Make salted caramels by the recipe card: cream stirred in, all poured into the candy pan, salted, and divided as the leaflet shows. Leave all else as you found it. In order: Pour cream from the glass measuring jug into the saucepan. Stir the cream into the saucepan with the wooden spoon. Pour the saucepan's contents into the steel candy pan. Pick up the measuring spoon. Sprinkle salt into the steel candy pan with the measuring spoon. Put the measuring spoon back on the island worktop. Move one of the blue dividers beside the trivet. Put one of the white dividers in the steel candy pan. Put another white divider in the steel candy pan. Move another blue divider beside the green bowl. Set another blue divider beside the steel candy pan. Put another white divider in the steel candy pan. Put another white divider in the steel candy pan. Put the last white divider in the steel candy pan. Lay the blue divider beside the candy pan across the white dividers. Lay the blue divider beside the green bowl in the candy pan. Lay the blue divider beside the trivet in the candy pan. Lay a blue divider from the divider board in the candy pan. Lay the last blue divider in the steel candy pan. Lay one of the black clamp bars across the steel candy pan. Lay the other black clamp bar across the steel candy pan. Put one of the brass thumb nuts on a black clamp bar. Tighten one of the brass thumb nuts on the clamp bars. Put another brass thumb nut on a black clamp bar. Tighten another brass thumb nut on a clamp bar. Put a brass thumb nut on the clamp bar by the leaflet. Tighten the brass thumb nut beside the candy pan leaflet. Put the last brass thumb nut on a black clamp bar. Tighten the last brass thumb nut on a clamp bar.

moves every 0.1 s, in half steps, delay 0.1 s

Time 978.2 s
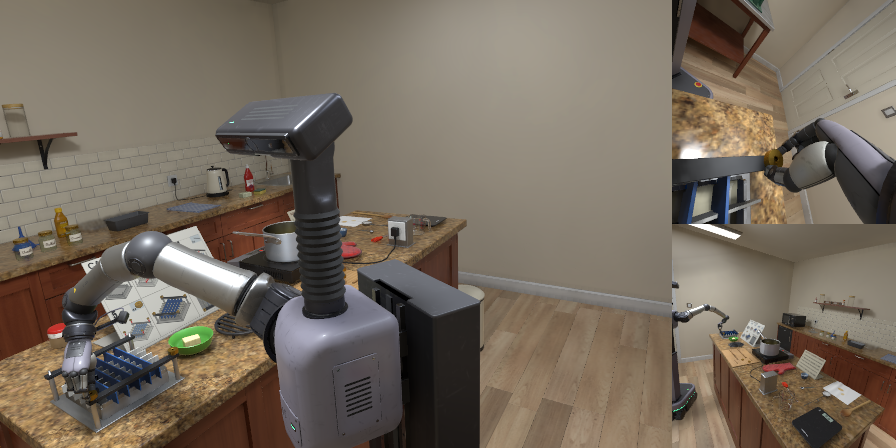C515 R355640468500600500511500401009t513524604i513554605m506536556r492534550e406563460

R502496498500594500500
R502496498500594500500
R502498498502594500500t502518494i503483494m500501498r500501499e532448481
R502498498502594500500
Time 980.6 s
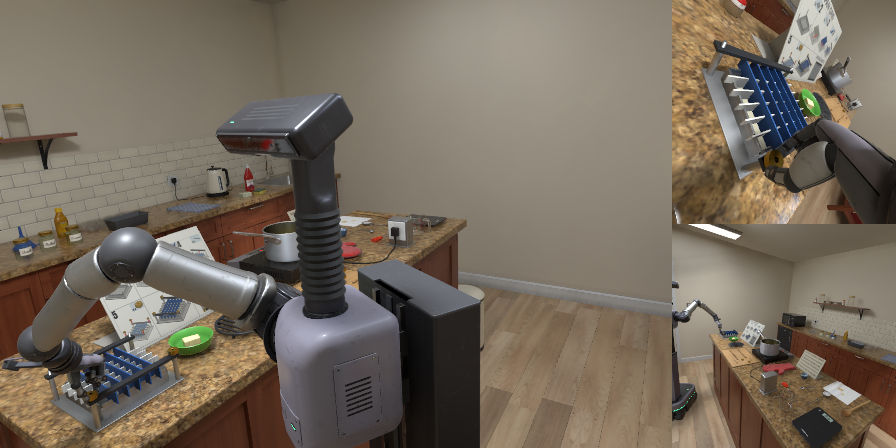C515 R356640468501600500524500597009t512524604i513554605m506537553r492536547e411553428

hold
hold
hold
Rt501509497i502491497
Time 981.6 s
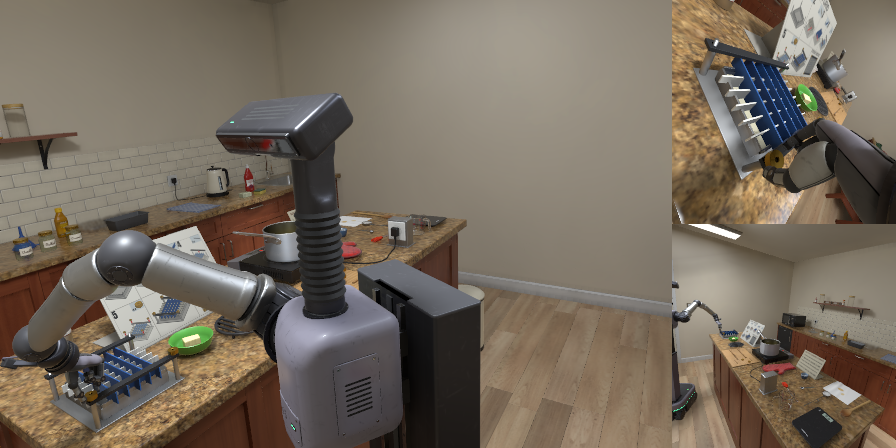C515 R355640468500600500527500596014t513521604i513558606m506537553r492536547e410554428

Ri500503499m500500505r500498506
Rt499498500m500500505r500499505
Rm500500505r500500504
R502498500502480500500
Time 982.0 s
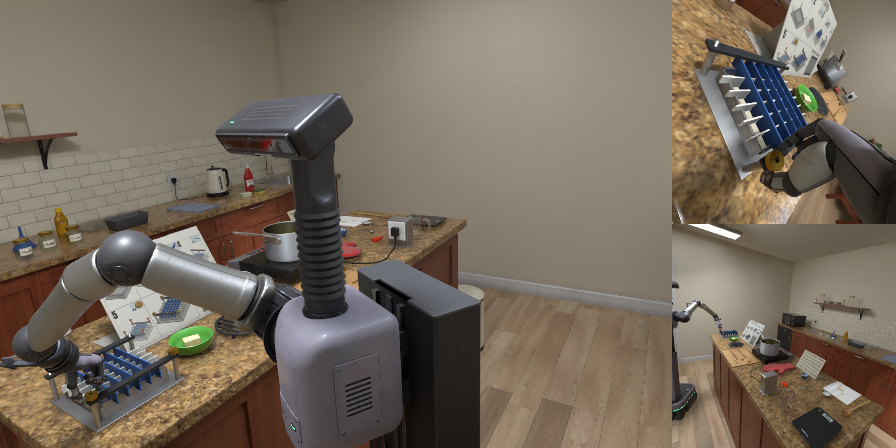C515 R355640468500600500527500596022t513516604i513563605m506537558r492534553e410554428

R502498500502442500500
R504498498500410500500r500500501e534454498
R504496498500394500500
R504498498500390500500
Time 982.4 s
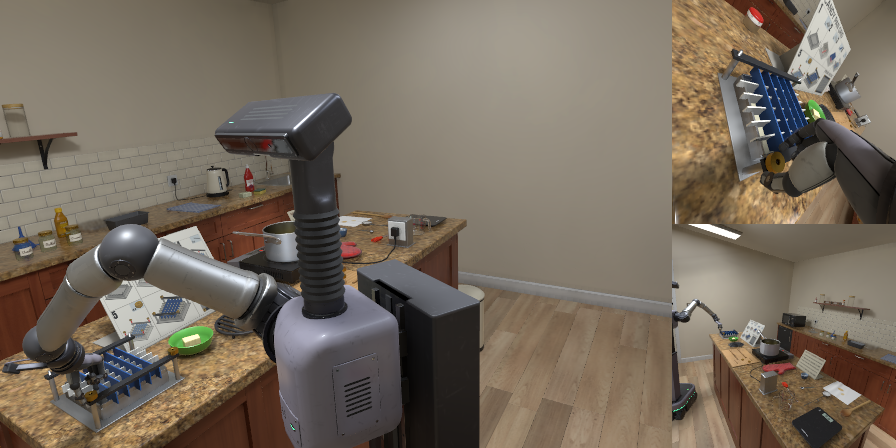C515 R355640468500600501498499600022t513515604i512563605m506537562r492534555e414550427

R502498498500388500500
R502500496498388500500
R502498496498388500500
R502498498498390502500e506482555
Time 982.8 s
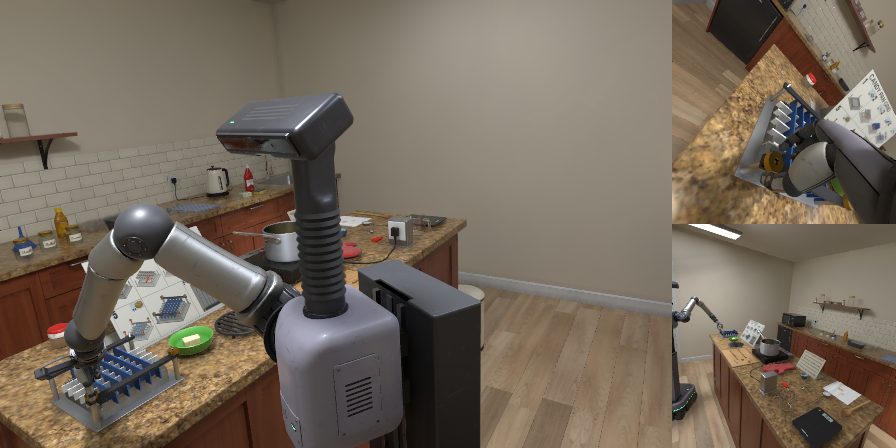C515 R355640468501600501434500575022t513515604i512563605m506537562r492534555e419543430

R502498498500390502500
R502498496500390500500
R500498496500388500500e505500609
R500498498498388500500
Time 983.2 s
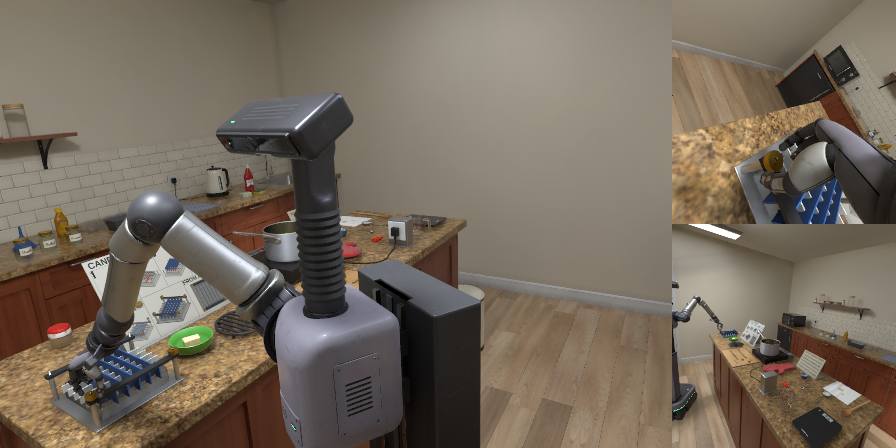C515 R355640468500600501401500516022t513515604i512563605m506537562r492534555e420540442

R502500500498390500500
R504500498500390500500
R504500498500390500500
R504498498500388498500
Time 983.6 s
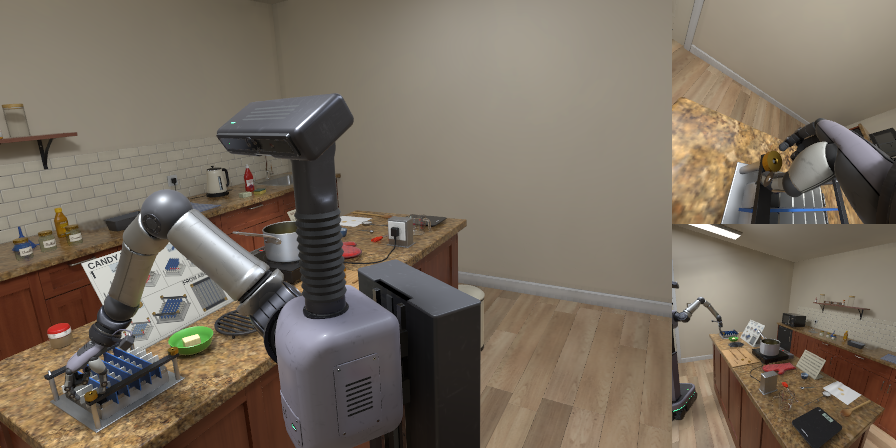C515 R355640468500600500414500448022t513515604i512563605m506537562r492534555e418544455

R504498498500388498500e462558532
R502498498500390498500
R502500498500390500500
R502500498500390500500
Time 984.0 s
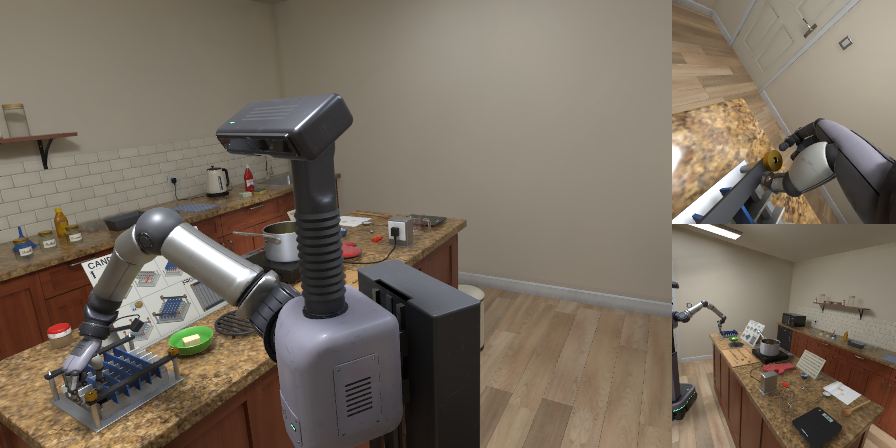C515 R355640468500600501468501405022t513515604i512563605m506537562r492534555e412553461

R504498498500390500500
R502498498500410498500
R502498498498448498500
hold
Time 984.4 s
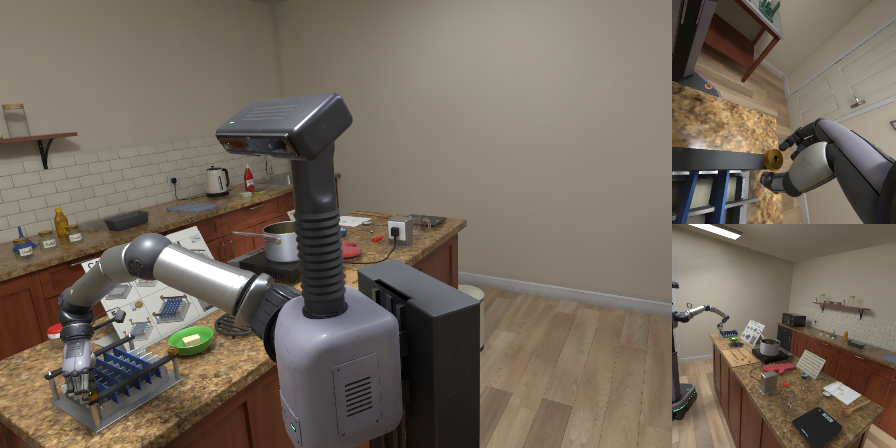C515 R355640468500600501533501406022t513515604i512563605m506537562r492534555e405565460

hold
hold
hold
R502498498t500505500i500496500
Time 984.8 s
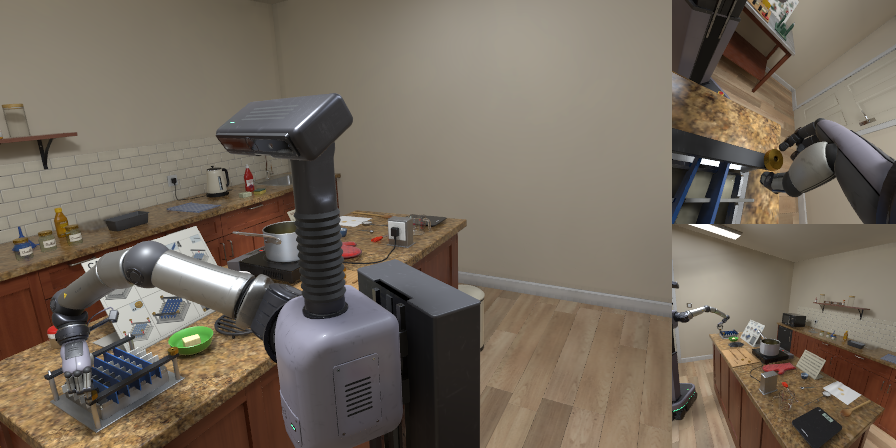C515 R355640468500600500541500409022t513515604i512563605m506537562r492534555e404568460

hold
Rt500505500
Rt500504500i500496500
Rt500504500
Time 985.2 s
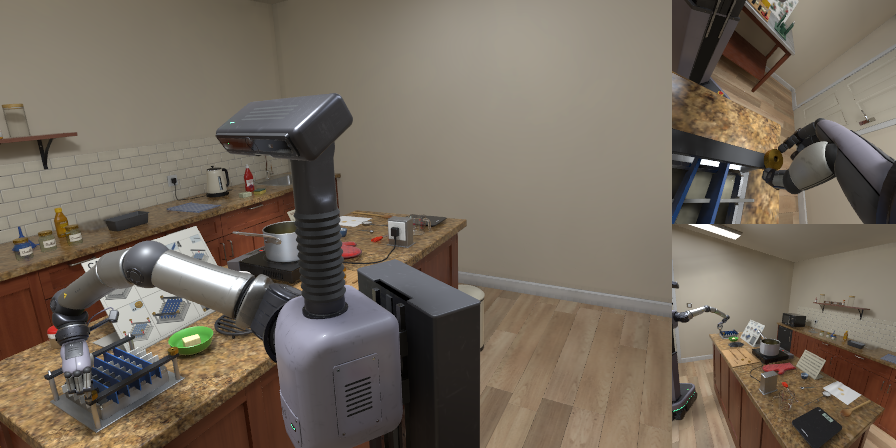C515 R355640468500600500541500409015t513520604i513559605m506537562r492534555e404568460

Rt500504500i500496500
Rt500504500i500496500
Rt500500499i500501500
Rt500507498i501494498r500500499
Rt501514496i502487496m500500497r500500497
Rt502518495i503483495
